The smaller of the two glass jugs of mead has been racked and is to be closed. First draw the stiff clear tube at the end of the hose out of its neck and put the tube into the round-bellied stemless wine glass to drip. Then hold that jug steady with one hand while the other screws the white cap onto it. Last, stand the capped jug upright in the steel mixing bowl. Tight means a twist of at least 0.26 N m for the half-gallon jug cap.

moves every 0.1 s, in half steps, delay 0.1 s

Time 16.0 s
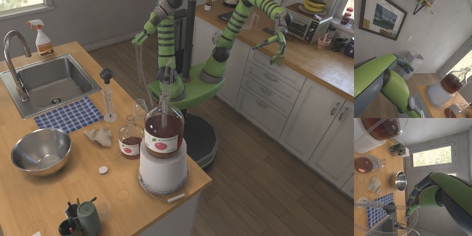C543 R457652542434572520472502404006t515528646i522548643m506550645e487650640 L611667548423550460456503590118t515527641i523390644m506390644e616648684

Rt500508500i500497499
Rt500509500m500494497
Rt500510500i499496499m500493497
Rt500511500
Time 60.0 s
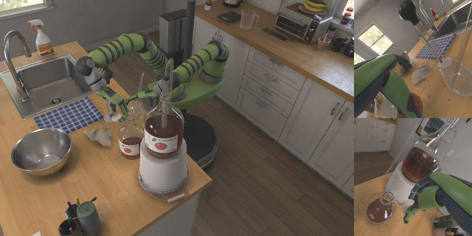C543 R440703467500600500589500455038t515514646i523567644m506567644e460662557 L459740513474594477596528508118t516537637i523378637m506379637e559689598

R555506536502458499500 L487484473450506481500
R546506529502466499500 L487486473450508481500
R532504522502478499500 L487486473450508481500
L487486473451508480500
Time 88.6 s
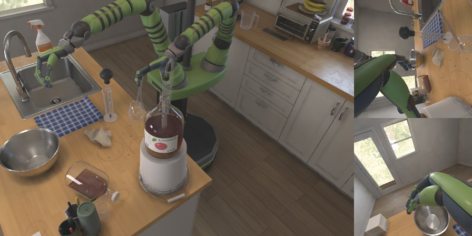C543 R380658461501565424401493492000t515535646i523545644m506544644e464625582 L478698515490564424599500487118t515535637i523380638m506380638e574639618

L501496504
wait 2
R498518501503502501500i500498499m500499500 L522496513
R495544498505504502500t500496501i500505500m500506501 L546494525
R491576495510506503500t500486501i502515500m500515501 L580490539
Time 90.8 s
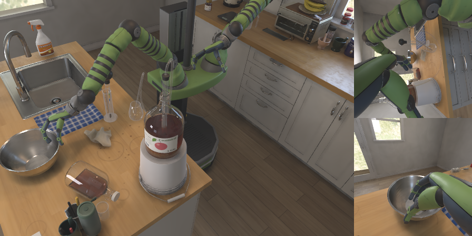C543 R369736453485585450401487507040t515513647i523568644m506568643e446647553 L548692548490564424599500487118t515535637i523380638m506380638e633632659

R496566489
R496560489
R496550491
R498534494
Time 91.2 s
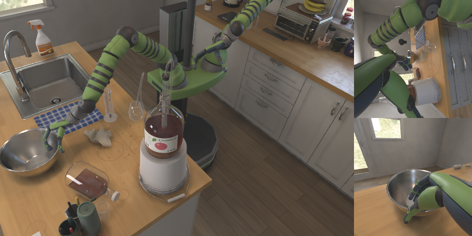C543 R369745451485585450401486507040t515513647i523568644m506568643e445651549 L548692548490564424599500487118t515535637i523380638m506380638e634632660

hold
R501506502
Rt500502500i500497500m500498500
Rt500505500i500495500m500496500
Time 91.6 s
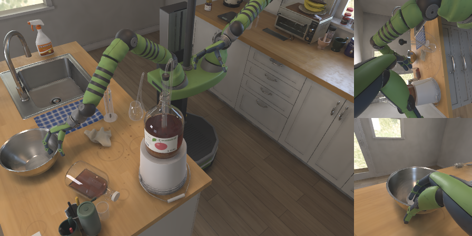C543 R368749450485585450401486507039t515514647i523568644m506568643e444654547 L549692548490564424599500487118t515535637i523380638m506380638e634632660

Ri500495500m500496500
Rt500505500i500495500m500496500
Rt500499500i500495500m500496500
Ri500495500m500496500
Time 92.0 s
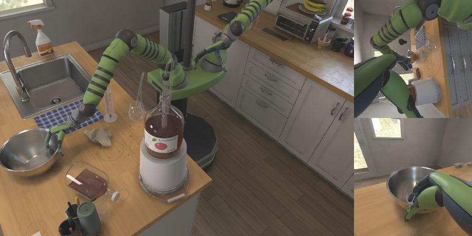C543 R368749450485585450401486507028t515518647i523561644m506562643e444654547 L549692548490564424599500487118t515535637i523380638m506380638e634632660

Ri500495500m500496500
Ri500495500m500496500
Ri500495500m500496500
Ri500495500m500496500
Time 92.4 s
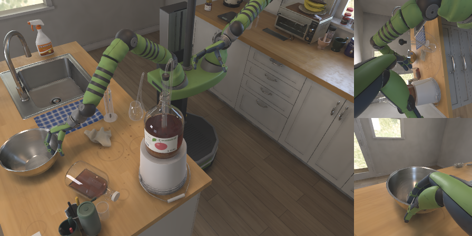C543 R368749450485585450401486507025t515516647i523554644m506557643e444654547 L548692548490564424599500487118t515535637i523380638m506380638e634632660

Ri500499500m500496500
Rm500496500
Rm500496500
Rm500495500
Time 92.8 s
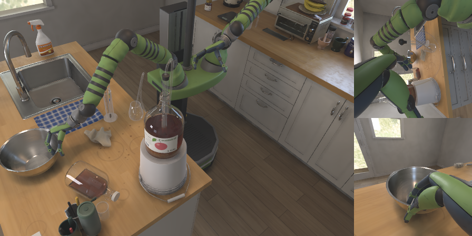C543 R368749450484585450401486507022t515515647i523554644m506552644e444654547 L548692548490564424599500487118t515535637i523380638m506380638e634632660

Rt500503501i500497499m500500499
Rt501511501i499493497m500499498
Rt501518501i498490496m500496498
Rt501518500i498489495m500495498
R501496504i498488495m500494497
R512498504500500500500t500514499
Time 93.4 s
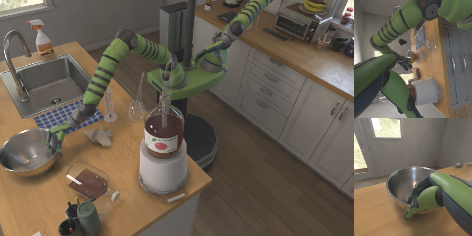C543 R368749450484585450401486507015t515522648i523552644m506552643e444654547 L549692548490564424599500487118t515535637i523380638m506380638e634632660

R523498504
R534496504
R537496507
R537496507
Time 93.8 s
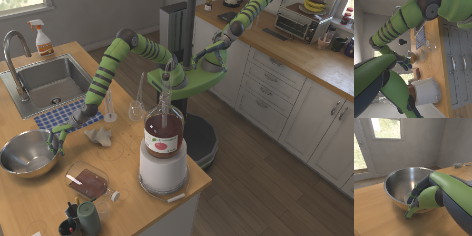C543 R371749451483585450401485508014t514522647i523551643m506552643e445653547 L548692548490564424599500487118t515535637i523380638m506380638e634632660

R535498506t501509500i498492497m499494498
R524498506t501503500i499498499m500498499
Rt501499500i500501500m500500499
Rt501498500i500502500m500501499
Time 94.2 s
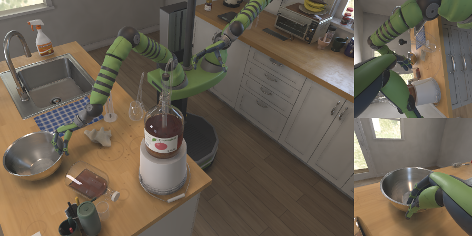C543 R376749451483585450401485508015t513522647i523552644m506554644e447651548 L549692548490564424599500487118t515535637i523380638m506380638e634632660

Rt501498500m500501499
R501496504t500498500i500502500m500502500
Rt500494500i500507500m500507500
Rt500492499i500512500m500512500
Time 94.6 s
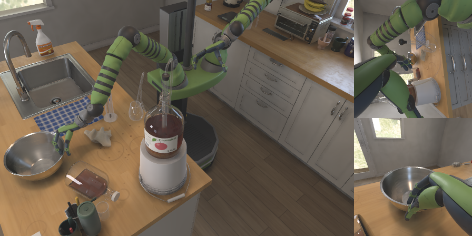C543 R377749451484585450401486507020t514520647i523554644m507556643e447650548 L548692548490564424599500487118t515535637i523380638m506380638e634632660

Rt501495499m500509500
Rt501499499
Rt501502500i500502500
hold
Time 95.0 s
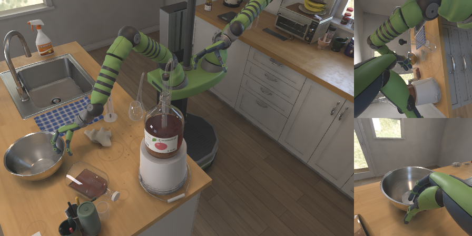C543 R377749451484585450401486507036t515515646i523566644m507567643e447650548 L548692548490564424599500487118t515535637i523380638m506380638e634632660

hold
R501472502t500494499i500506500m500506500
R503448501500498500500t500492499i500508500m500507500
R513424495501490497500i500506500
R525418486504480494500
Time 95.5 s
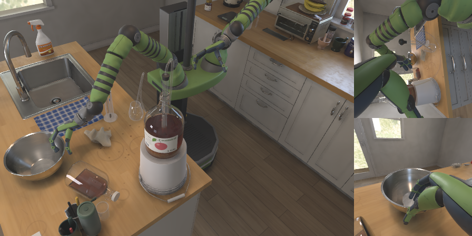C543 R377745451484585450401486507047t515510646i523573644m507573643e448649549 L548692548490564424599500487118t515535637i523380638m506380638e634632660

R536426477506468489500t500498500
R547442471509460486500
R551452467509454486500
R554458464509452486500
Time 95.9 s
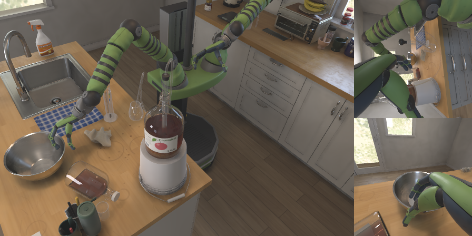C543 R384734447500588453401493487051t515508646i523574644m507574643e448645555 L548692548490564424599500487118t515535637i523380638m506380638e634632660

R556458461509450486500
R556462461509450486500
R559464459507448486500
R565466457506448489500e448532510
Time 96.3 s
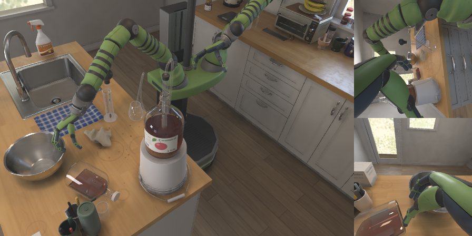C543 R394728440518590460408502462051t515508646i523574644m507574643e443646557 L548692548490564424599500487118t515535637i523380638m506380638e634632659

R573476456502448493500
R579486454496448500500
R585502454488452507500
R588514450480456514500
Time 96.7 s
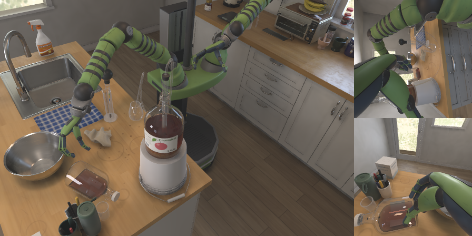C543 R407726433529590467422503438051t515508646i523574644m507574643e437651557 L548692548490564424599500487118t515535637i523380638m506380638e634632660

R589530452476462520500
R586538455471468524500
R574538464473474524500
R563534473476480520500
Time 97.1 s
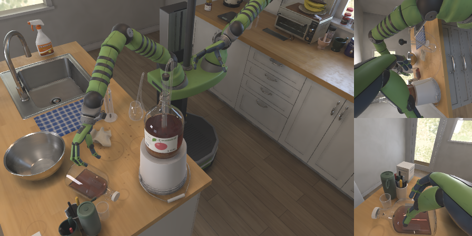C543 R418731426526588461434487426051t515508646i523574644m507574643e438651555 L548692548490564424599500487118t515535637i523380638m506380638e634632660

R553528481479484517500
R547528484480486514500
R552528479477484518500
R554530474476482520500
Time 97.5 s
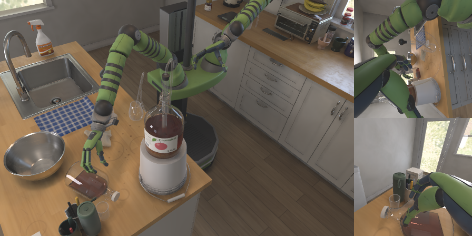C543 R427737421522585452444471422051t515508646i523574644m507574643e450649547 L549692548490564424599500487118t515535637i523380638m506380638e633632660

R551530476478484520500
R538524483481488516500
R522514491
hold
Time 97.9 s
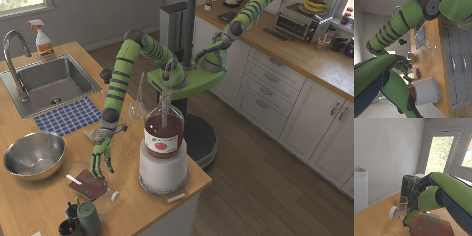C543 R434741417518582445453458422051t515508646i523574644m507574643e455651542 L548692548490564424599500487118t515535637i523380638m506380638e633632660

hold
hold
hold
R503500501
R505512491
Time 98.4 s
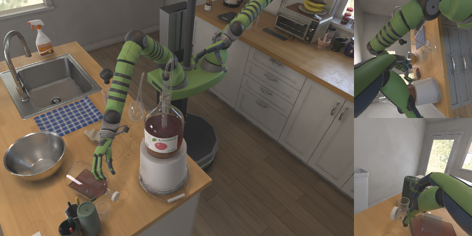C543 R434741417518581444454457423051t515508646i523574644m507574643e456651541 L548692548490564424599500487118t515535637i523380638m506380638e633632660

R509530479
R511546468
R512556461
R514556460498500501500
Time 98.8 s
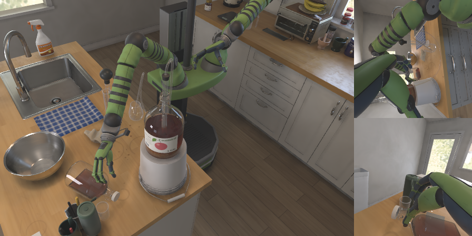C543 R435745414518581444454457423051t515508646i523574644m507574643e457654538 L549692548490564424599500487118t515535637i523380638m506380638e633632660

R514552464
R512544470
R509536475
R507530480
